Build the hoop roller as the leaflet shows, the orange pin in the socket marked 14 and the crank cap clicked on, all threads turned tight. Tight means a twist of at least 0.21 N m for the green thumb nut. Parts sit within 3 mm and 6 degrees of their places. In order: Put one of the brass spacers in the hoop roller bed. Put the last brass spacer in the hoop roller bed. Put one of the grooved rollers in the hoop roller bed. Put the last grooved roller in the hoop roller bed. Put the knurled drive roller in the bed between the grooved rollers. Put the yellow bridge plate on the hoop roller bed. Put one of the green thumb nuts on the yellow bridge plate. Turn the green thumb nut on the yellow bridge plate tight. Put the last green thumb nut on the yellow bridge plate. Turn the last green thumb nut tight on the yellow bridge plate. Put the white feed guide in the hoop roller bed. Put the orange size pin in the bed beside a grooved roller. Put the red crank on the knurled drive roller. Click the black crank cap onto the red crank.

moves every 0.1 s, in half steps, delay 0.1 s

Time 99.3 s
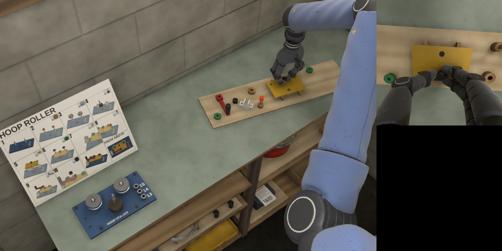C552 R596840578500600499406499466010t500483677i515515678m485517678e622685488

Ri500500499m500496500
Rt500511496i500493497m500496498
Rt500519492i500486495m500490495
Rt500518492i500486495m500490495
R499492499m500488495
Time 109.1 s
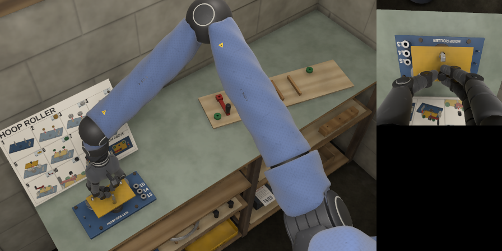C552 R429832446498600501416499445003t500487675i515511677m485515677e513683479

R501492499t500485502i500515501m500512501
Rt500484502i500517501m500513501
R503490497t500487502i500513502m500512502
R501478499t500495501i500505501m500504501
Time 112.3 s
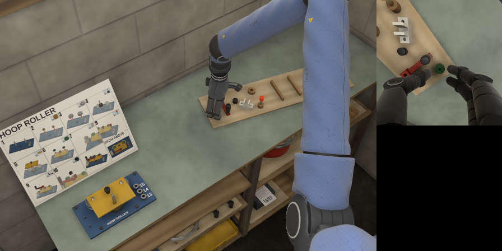C552 R525837535499600499466499406034t500471677i515528678m485528678e585667486

R503518497
R503536497500498500500
R503540497
R503526500
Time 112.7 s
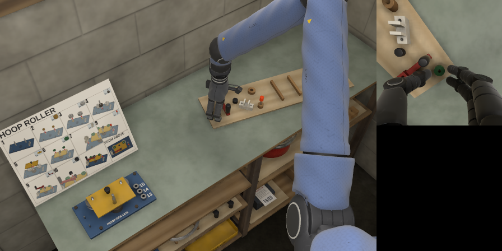C552 R525841535500600499466499406034t500471677i515528678m485528678e584670488

R501512499
hold
hold
hold
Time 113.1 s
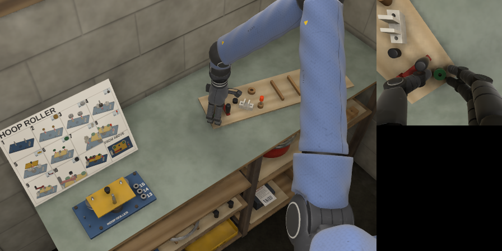C552 R525845535500600499466499406034t500471677i515528678m485528678e583673490

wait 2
Rt500505500i500494500m500494500
hold
Rt500505500i500494500m500494500
Rt500505500i500494500m500494500
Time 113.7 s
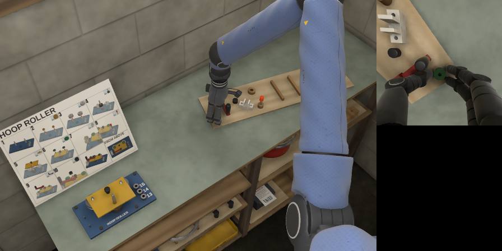C552 R525845535499600500466499406027t500474677i515524678m485524679e583673490

Rt500505500i500494500m500494500
Rt500499500i500499500m500494500
Rt500504498i500496498m500496498
Rt500509496i500493497m500494497
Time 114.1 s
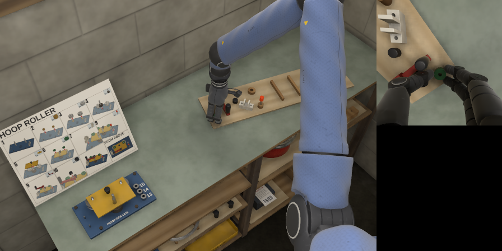C552 R525845535499600500466499406021t500476677i515520679m485519679e583673490

Rt500512496i500492497m500494497
Rt500509497i500494498m500495498
R501486496
R500466494500498500500
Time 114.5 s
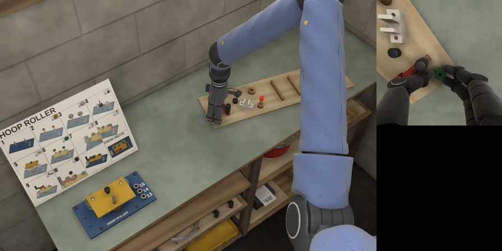C552 R525845535499600500466499406019t500478676i515519678m485518678e583673490

R483446483500482500500t500509497i500493498m500494498
R456434459500456500500
R431442433500432500500
R414462416500414500500t500510497i500492497m500493498
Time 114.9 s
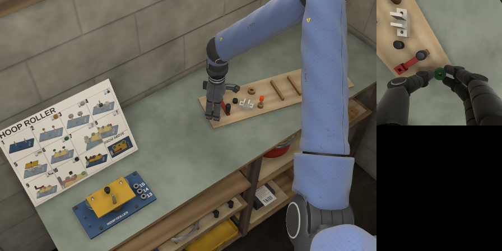C552 R521836531499600500481500402019t500478676i515520678m485519678e582666485

R407480409500406500500t500511496i500491497m500492497e422480484
R404486409500404500500e415482483
R404484409500404500500
R404482406500402500500
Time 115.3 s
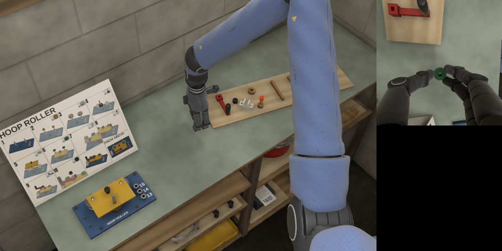C552 R502830514500600501544501410018t500478676i515520678m485518678e568658480

R406482408500404500500
R407482409499404501500e425496481
R406484408497402500500e438508491
R406482408499402499500e452524505
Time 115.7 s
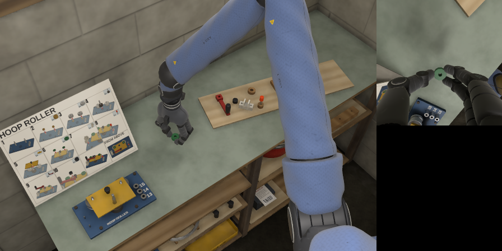C552 R482827495500600501592500461018t500478676i515520678m485518678e551654474

R404484409500404500500e448524504
R403482408499402501500e442526504
R404482406500404500500e441532508
R404484406500404500500e438538508
